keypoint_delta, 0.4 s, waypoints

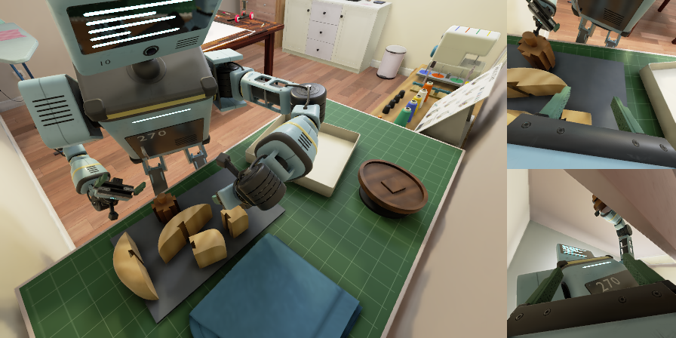R -437 582 517, 71 -69 -15, 70 66 29, 110. L -70 496 404, -41 73 54, 79 -1 61, 75. Base. Camera 1416, 0 71 70, 100 1 0

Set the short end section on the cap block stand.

R500500500 L518521462491501498497499492
